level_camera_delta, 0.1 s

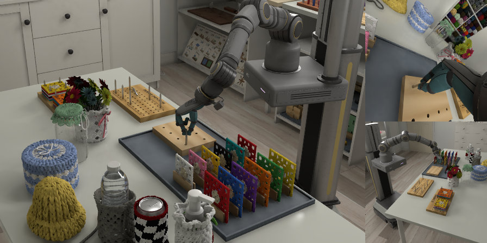R 20 752 1415, 0 100 0, -100 0 6, 0, tips 12 30 105, 14 44 106, 6 37 59. Base. Camera 828, 1 45 89, 100 -1 0

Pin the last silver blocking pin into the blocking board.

R493469512500500500501t501506498i500499499m500500500
